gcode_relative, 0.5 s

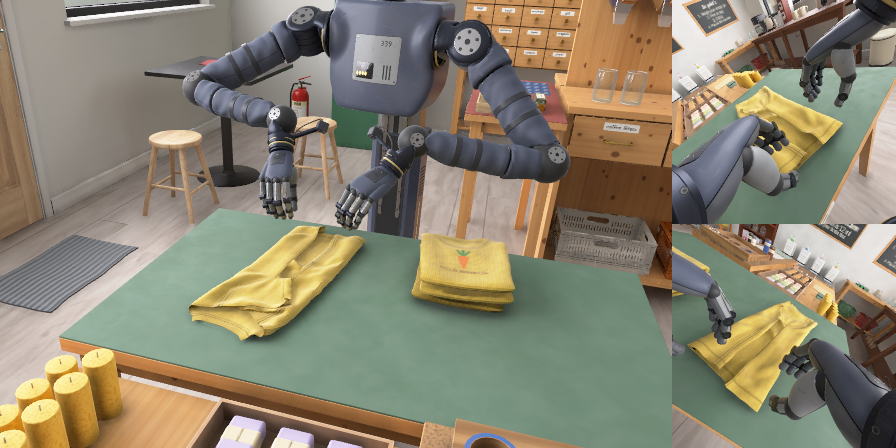R 440 -56 64, 4 23 -97, 96 28 11, 41, tips 15 19 125, 21 75 125, 4 75 126, -12 75 122, -28 77 109. L 401 80 60, 5 -26 -96, -94 32 -14, 40, tips 15 -19 125, 21 -75 125, 4 -75 126, -13 -75 122, -28 -77 109. Base. Camera 1448 556 583, -81 -40 -43, -45 89 3

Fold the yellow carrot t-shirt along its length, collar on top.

T1 G91 G1 X-28.1 Y18.2 Z-5.5 A0.7 B0.1 C-5.8 S41.3
T1 M100 (index) 0.0 0.9 0.0
T2 G91 G1 X7.6 Y17.9 Z-1.6 A0.8 B1.1 C8.1 S41.7
T2 M100 (thumb) -0.2 1.1 0.0
T2 M100 (middle) 0.0 -0.9 0.0
T2 M100 (ring) 0.0 -1.2 0.0
T2 M100 (little) -0.1 -1.1 0.0
